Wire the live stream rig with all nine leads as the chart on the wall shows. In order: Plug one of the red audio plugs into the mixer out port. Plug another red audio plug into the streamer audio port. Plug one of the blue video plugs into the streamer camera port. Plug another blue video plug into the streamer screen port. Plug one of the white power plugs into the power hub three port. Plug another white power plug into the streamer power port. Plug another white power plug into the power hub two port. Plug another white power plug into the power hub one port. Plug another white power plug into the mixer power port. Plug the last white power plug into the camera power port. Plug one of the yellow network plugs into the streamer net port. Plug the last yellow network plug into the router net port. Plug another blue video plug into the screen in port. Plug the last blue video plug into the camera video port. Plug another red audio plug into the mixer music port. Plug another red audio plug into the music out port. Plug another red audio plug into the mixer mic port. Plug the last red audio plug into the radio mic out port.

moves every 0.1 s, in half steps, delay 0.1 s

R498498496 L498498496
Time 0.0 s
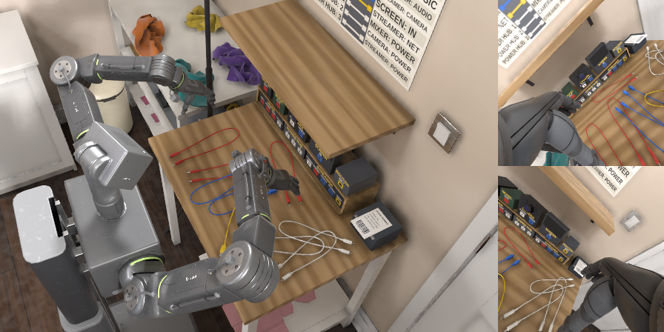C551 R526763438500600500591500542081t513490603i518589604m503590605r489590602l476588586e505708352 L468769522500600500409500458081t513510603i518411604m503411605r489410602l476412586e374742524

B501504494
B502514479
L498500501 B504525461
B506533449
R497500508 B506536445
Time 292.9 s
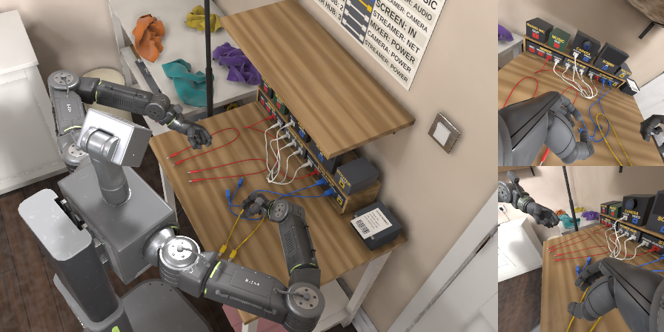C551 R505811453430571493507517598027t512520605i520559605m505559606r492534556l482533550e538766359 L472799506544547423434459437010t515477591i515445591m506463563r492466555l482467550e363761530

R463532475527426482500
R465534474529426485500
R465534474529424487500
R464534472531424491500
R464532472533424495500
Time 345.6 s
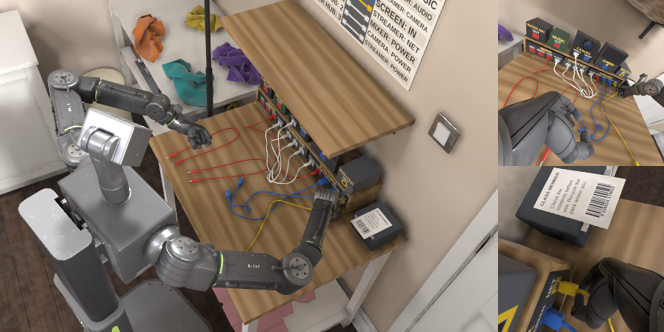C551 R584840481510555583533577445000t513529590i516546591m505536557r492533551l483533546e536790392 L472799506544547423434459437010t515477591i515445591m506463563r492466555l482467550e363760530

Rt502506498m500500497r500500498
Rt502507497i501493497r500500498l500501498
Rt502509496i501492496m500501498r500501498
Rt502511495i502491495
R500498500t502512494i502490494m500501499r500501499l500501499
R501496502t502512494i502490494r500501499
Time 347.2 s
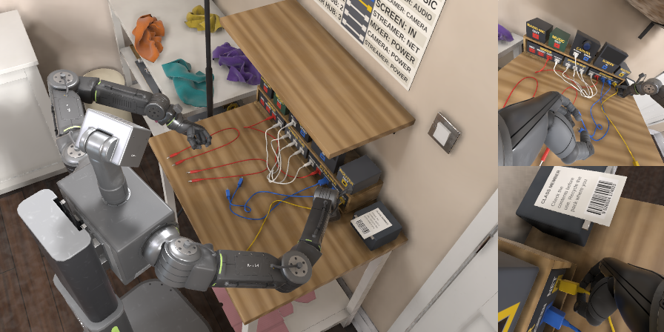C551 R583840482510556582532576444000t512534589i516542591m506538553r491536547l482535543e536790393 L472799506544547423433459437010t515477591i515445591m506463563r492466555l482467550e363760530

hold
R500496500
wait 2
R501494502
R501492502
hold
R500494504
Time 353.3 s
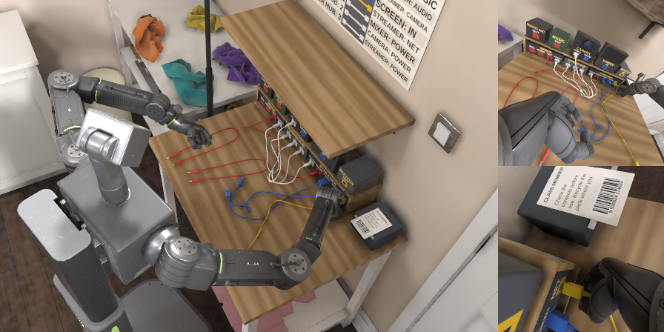C551 R585842483510556582532576444000t508541587i517540590m506538552r491536547l482535543e536791395 L472799506544547423434459437010t515477591i515445591m506463563r492466555l482467550e363760530

Rt509512493
Rt509512492i504484487
hold
hold
R509488507
R511490506
hold
hold
R512488508
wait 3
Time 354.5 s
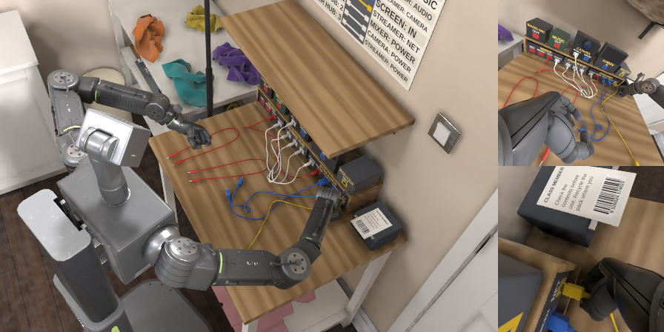C551 R585842483510556582532576444000t508543587i517539590m506538552r491536547l482535543e536791396 L472799506544547423433459437010t515477591i515445591m506463563r492466555l482467550e363760530

R503488501
R495488498
R494488496
Rt509511492
hold
hold
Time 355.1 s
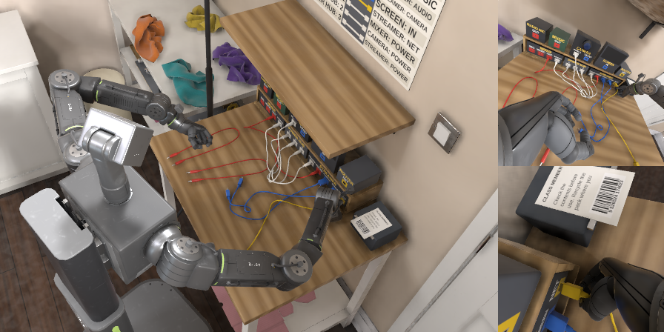C551 R585842483510556582532577444000t509544587i517538590m506538552r491536547l482535543e536791394 L473799506544547423434459437010t515477591i515445591m506463563r492466555l482467550e363760530

hold
hold
R497496497
hold
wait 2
R497498499
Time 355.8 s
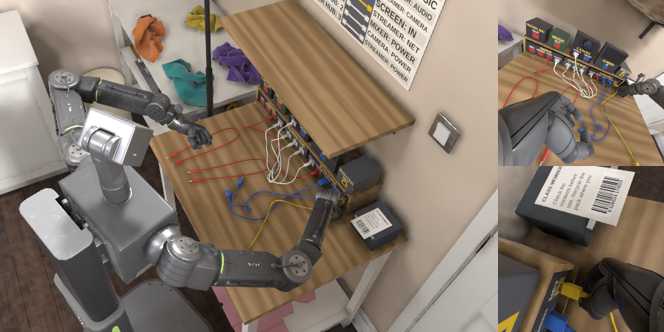C551 R585842483510555583532577445000t509544587i517537590m506538553r491536547l482535543e536791394 L473799506544547423434459437010t515477591i515445591m506463563r492466555l482467550e362760530

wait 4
Rt508509494i503489490m500500501r500500501
Rt505499499i500499497m500500502r500500503l500500501
Rt504487502i498511501m500499505r501498506l501499505
Rt503483503i498515502m500498507r500498507l501498506
Rt504483504m500499508r500499506
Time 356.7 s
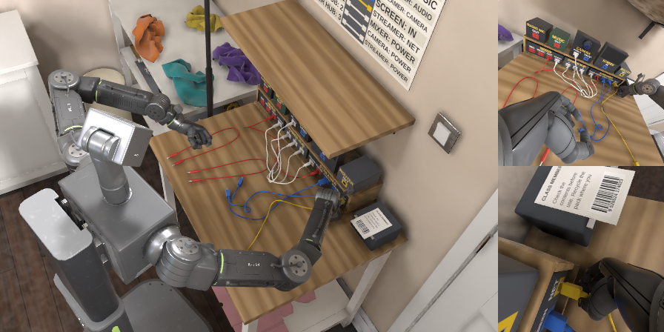C551 R585842483510555583533577445000t510540587i517541589m506537556r492535551l482534546e536791394 L472799506544547423434459437010t515477591i515445591m506463563r492466555l482467550e363760530

R499498498t506488503m499501508r500500505l500499503
Rt505491503m499501504r500500503
Rt507493503m500500501r500500501l500500501
R503492497t508494503m500500499r500500499
R501484493t509494503
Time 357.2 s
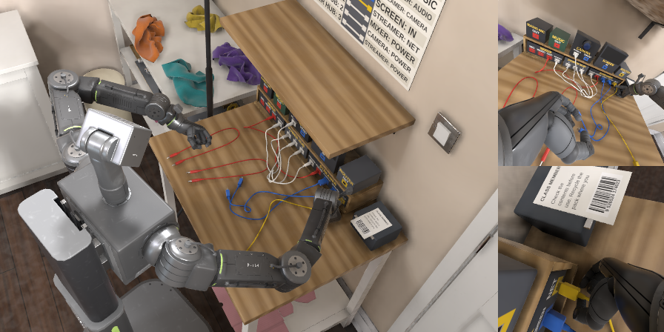C551 R584842482510555583533577445005t510527589i515552592m505537563r492534557l482532550e536791394 L472799506544547423433459438010t515477591i515445591m506463563r492466555l482467550e363760530

R496474482t510495503
R487466464t509498502
R471456447t507500501
R450448435t499503499
R432440434t495504498
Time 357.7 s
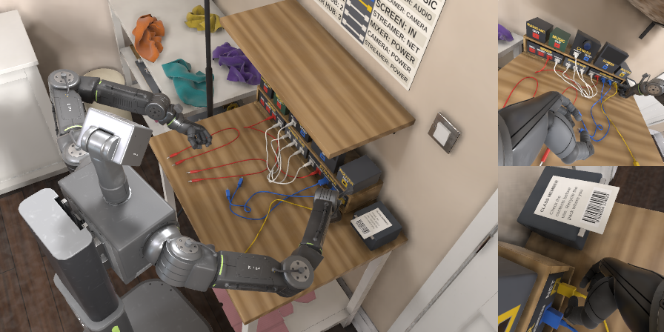C551 R582836477511555583533577445010t521522592i515552592m505537563r492534556l482533550e537789384 L473799506544547423433459438010t515477591i515445591m506463563r492466555l482467550e363760530

R419438435t494504498
R422444447e502472429
R436456458
R455470472
R473484483
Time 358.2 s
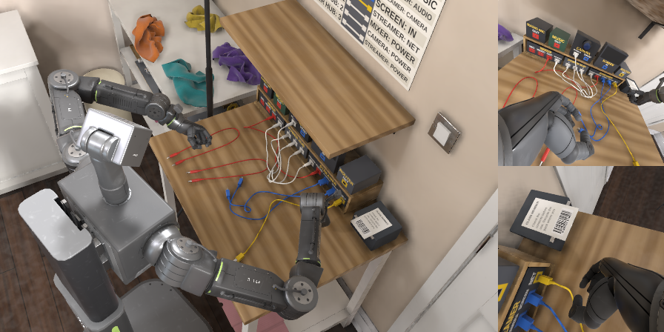C551 R569825467511555583533577445006t514526590i515552592m505537563r492534556l482533550e538785371 L472799506544547423433459438010t515477591i515445591m506463563r492466555l482467550e363760530

hold
hold
hold
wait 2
Re495518504
Re488538507
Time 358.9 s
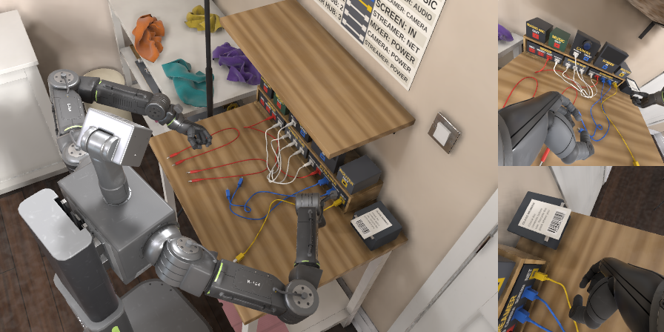C551 R567824465510555583533577445006t514526590i515552592m505537563r492534556l482533550e538785370 L472799506544547423434459437010t515477591i515445591m506463563r492466555l482467550e363760530

Re482552510
Re478558514
Re480550513
hold
hold
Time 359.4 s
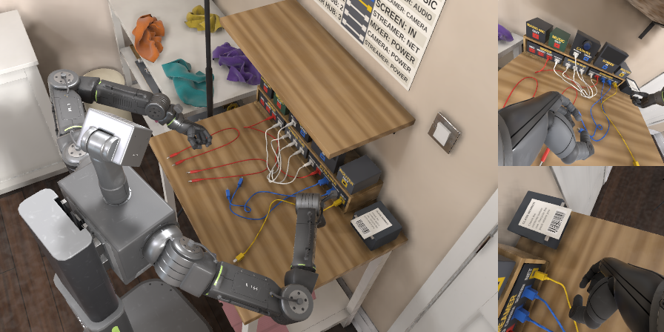C551 R567824465510556583533577445006t514526590i515552592m505537563r492534556l482533550e534794371 L472799506544547423434459437010t515477591i515445591m506463563r492466555l482467550e363760530

hold
hold
hold
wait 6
R500498496 B500501500
R501498493 B501502500
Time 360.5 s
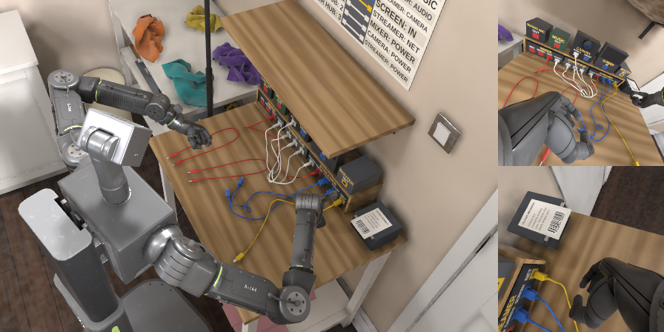C551 R567824465510555583533577445006t514526590i515552592m505537563r492534556l482533550e534794372 L472799506544547423434459437010t515477591i515445591m506463563r492466555l482467550e363760530

R500498491 B501503500
R502500490 B501504500
R503500488 B501505500
R506498484 B501506501
R508498483 B502507501
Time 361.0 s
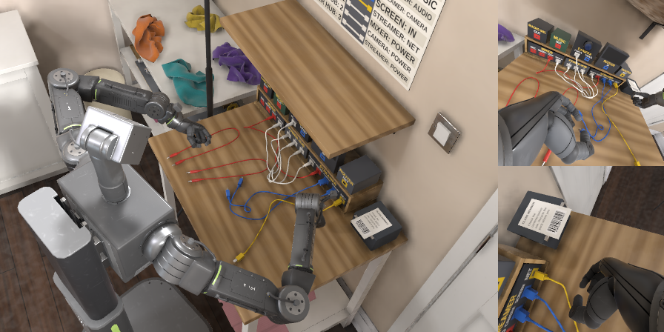C551 R566824465510555583533577445006t514526590i515552592m505537563r492534556l482533550e532794372 L471799508544547423434459437010t515477591i515445591m506463563r492466555l482467550e361760532

R509498481 B502507500
R511500480 B502508500
R511498476 B502509500
R512498473 B503510501
R514498472 B503511501
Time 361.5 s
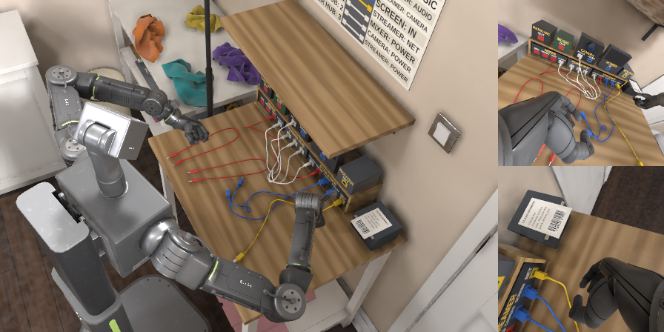C551 R566824466510555583533577445006t514526590i515552592m505537563r492534556l482533550e530793373 L469799511544547423434459437010t515477591i515445591m506463563r492466555l482467550e359760536

R515500469500502500500 B503512501
R516498467 B503513500
R515498465 B503513500
R517498464 B503514501
R519498463 B504514501
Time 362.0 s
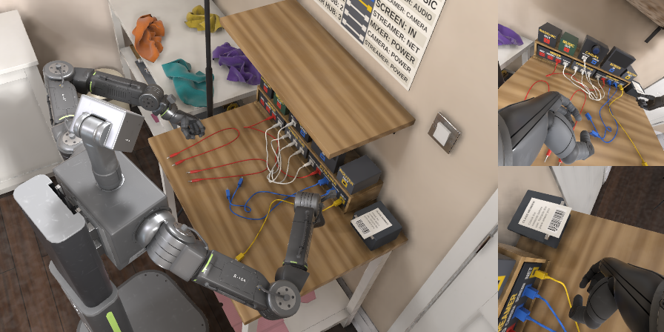C551 R566824466510555583532577445006t514526590i515552592m505537563r492534556l482533550e526791374 L465799518544547423434459437010t515477591i515445591m506463563r492466555l482467550e355760542

R518498462 B504515501
R520498461 B504515501
R521498458 B504516501
R521498458 B504516500
R523500457 B504516500
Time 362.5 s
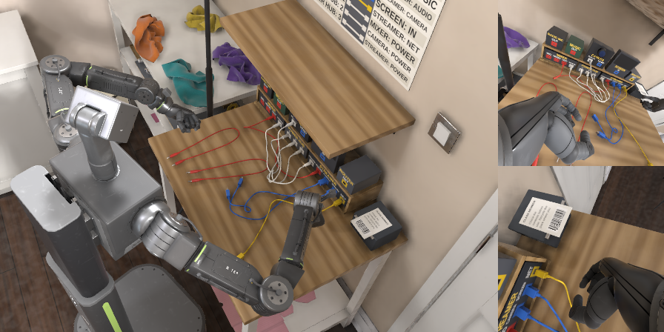C551 R566824466510555583533577445006t514526590i515552592m505537563r492534556l482533550e521788376 L461799525544547423434459437010t515477591i515445591m506463563r492466555l482467550e350760549

R522498456 B504516501
R524498455 B504517501
R522498456 B504517501
R522498456 B505517501
R522500456 B505517501
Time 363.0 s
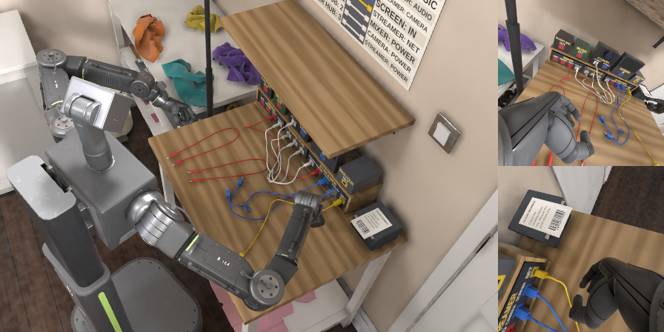C551 R566824466510555583533577445006t514526590i515552592m505537563r492534556l482533550e515784379 L456799533544547424434459437010t515477591i515445591m506463563r492466555l482467550e345760557

R524498455500502500500 B504517501
R524498455 B504517501
R521498454 B504517500
R522498456 B504517500
R523500457 B504517501
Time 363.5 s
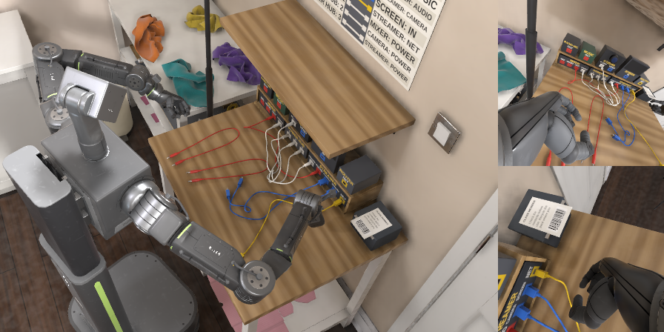C551 R566824466510555583532577445006t514526590i515552592m505537563r492534556l482533550e509780382 L451799541545547424434459437010t515477591i515445591m506463563r492466555l482467550e340760565

R521498458 B504516501
R521498458 B504515501
R521498458 B504515501
R519498459 B504515501
R518498462 B504514500
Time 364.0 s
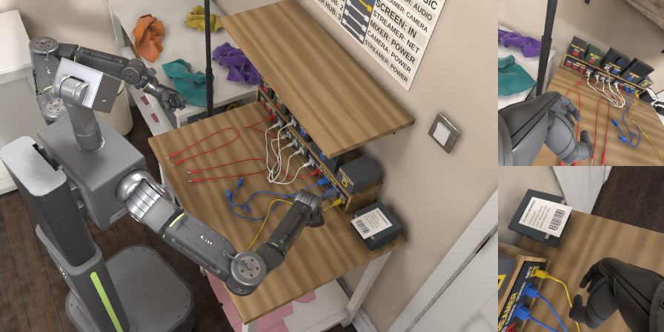C551 R566824466510555583533577445006t514526590i515552592m505537563r492534556l482533550e504777386 L446799549545547424435459436010t515477591i515445591m506463563r492466555l482467550e336760572

R519498463 B504514500
R517498464 B503513501
R516498467 B503512501
R514498468 B503511501
R515500469 B503511500
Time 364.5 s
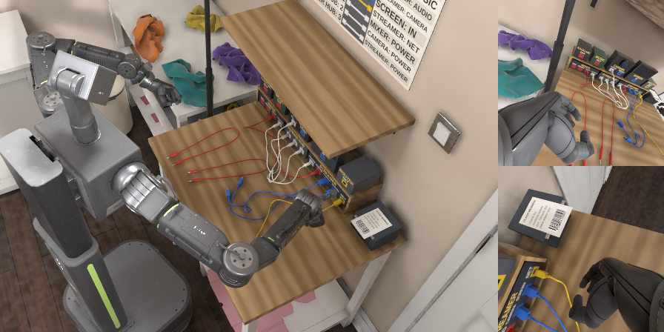C551 R566824466510555583533577445006t514526590i515552592m505537563r492534556l482533550e500774390 L442799555545547424435459436010t515477591i515445591m506463563r492466555l482467550e332760578

R514500472 B502510500
R513498475 B502510500
R511496476500502500500 B502509501
R508498479 B502507501
R507498482 B502506500
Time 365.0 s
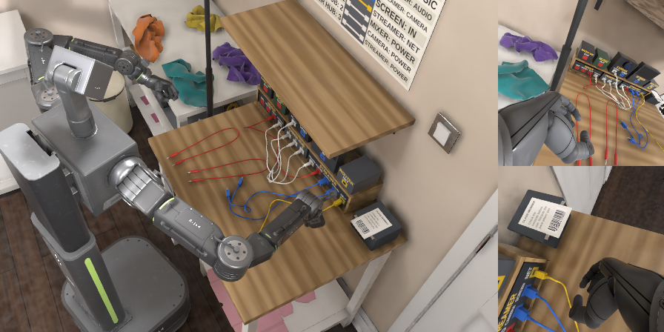C551 R566824466510555583533577445006t514526590i515552592m505537563r492534556l482533550e497772394 L439799560545547424435459436010t515477591i515445591m506463563r492466555l482467550e329760582

R507500482 B502506500
R506500484 B501505500
R503498488 B501504500
hold
R501498493 B500502500
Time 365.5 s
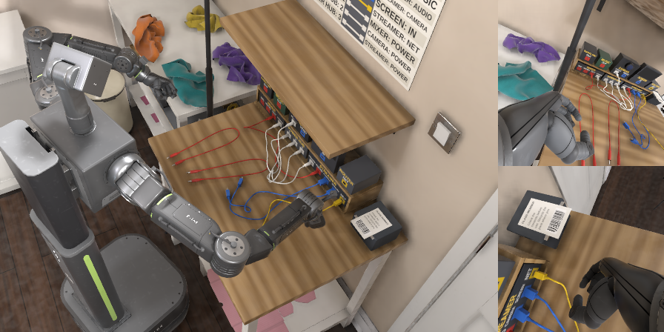C551 R566824465510555583532577445006t514526590i515552592m505537563r492534556l482533550e495771395 L438799562545547424435459436010t515477591i515445591m506463563r492466555l482467550e328760585

hold
hold
hold
hold
Rt500500501i499501501
Rt500496505i499508508m500500507
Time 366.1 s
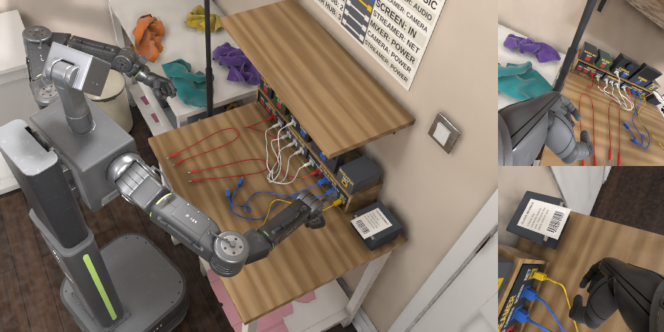C551 R566824465510555583532577445006t514526590i515553592m505537563r492534556l482533550e495771395 L438799562545547424435459436010t515477591i515445591m506463563r492466555l482467550e328760585

Rt500482513i499520513m499506524
Rt501473513i502530511m499528539
Rt499471508i503526505m500548534
Rt498480501i505513500m501542517
Rt498489499i504506499m502528503
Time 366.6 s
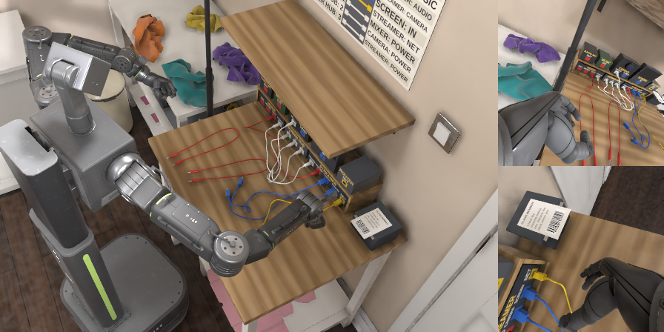C551 R566824465510555583532577445075t514494604i517586605m504578606r492534556l482533550e495771395 L438799562545547424435459436010t515477591i515445591m506463563r492466555l482467550e328760585

Ri503503499m501512499
hold
hold
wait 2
R498496501497500497500t500508501i500497500m500495500
R499494503491500495500t500514501i500491500m500490500
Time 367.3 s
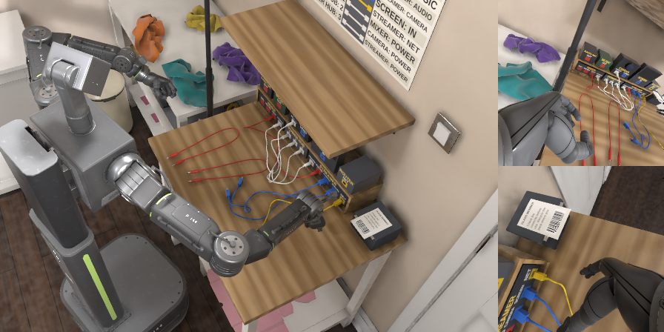C551 R566824465510555583532577445081t513490603i520587605m505589605r492534556l482533550e495771395 L438799562545547424435459436010t515477591i515445591m506463563r492466555l482467550e328760585

R501492508483500492500t500515501i500490500m500487500
R503490512477500488500t500512500i500493499m500487500
R506488515469500485500t500512500i500492499m500488500
R507486517465500480500t500514500i500489500m500488500
R508484518463500479500t500507500i500488500m500488500
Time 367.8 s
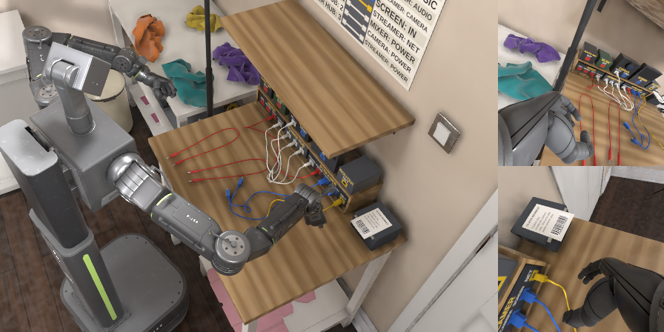C551 R567823466514565575537566435048t513511605i520572605m505571605r492534556l482533550e497775399 L438799562545547424435459436010t515477591i515445591m506463563r492466555l482467550e328760585

R508482518462500477500t500504500i500489500m500493500
R508484518462500477500t500503500i500495500m500495500
R506484519462500477500i500496500m500497500e520510541
R507484521463500479500e527480543
R507484521463500479500t501513497i500492498m500493498r500500498l500501498e531452541
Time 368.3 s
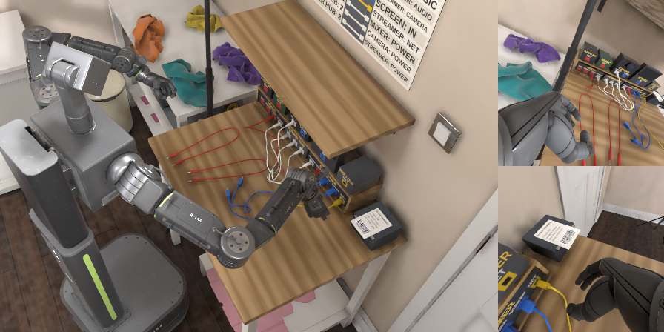C551 R569821470524579556545542421029t513518605i520560605m505560605r492534556l482533550e500778406 L438799562545547424435459436010t515477591i515445591m506463563r492466555l482467550e328760585

R507484521463500479500t500504499i500498499m500498499r500500499l500500499e532434543
R509488516463500479500t500498500i500501500m500501500r500500501l501500500e531426547
R513494514466500482500m500503501r500500501l500500501e530432554
R519502514471500484500m500502501l500500501e523452553
R528514514479502487500e519472555
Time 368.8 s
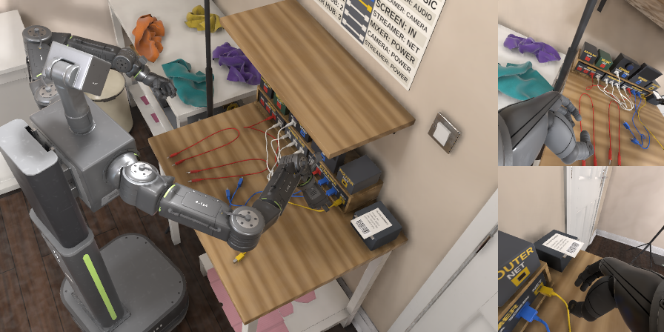C551 R572820474535587536550516415026t513520604i520558605m505559605r492534556l482533550e506766415 L438799562545547424435459436010t515477591i515445591m506463563r492466555l482467550e327760585

R534528518e519490559
R537538521 Le503504503
R539542524
R539542524
R536542522
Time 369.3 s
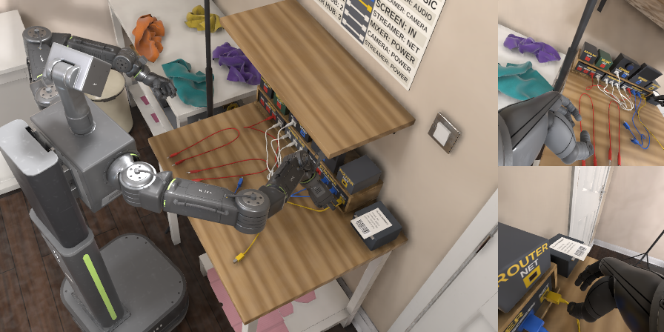C551 R579826477539587529549507413027t513519604i520559605m505559605r492534556l482533550e509765427 L438799563545547424435459436010t515477591i515445591m506463563r492466555l482467550e327760585

R529534516
R520526511
R509516507
hold
hold
